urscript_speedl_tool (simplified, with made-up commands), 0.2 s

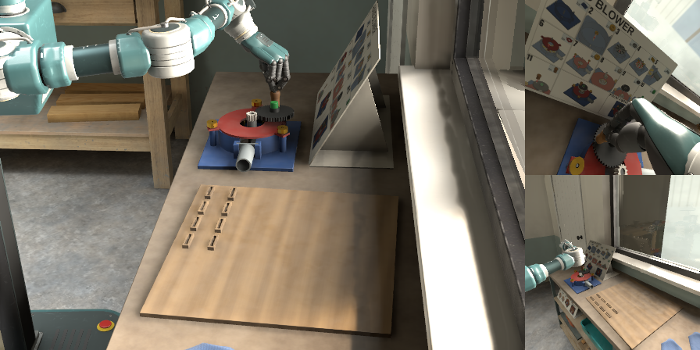R 8 780 1899, 3 100 2, 93 -2 -36, 0, tips 14 44 124, 23 50 125, 5 51 124, -10 42 58, -22 41 52. Base. Camera 906, -1 47 88, 100 3 0

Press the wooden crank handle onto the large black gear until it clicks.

speedl(in_tool([-0.001, 0.003, -0.017, 0.00, 0.00, 0.00]), a=5)
rq_move(255)
set_thumb([0.000, 0.000, 0.000])
set_index([0.000, 0.000, 0.000])
set_middle([0.000, 0.000, 0.000])
set_ring([0.000, 0.000, 0.000])
set_little([-0.001, 0.003, -0.006])
set_base([0.000, 0.000, 0.00])
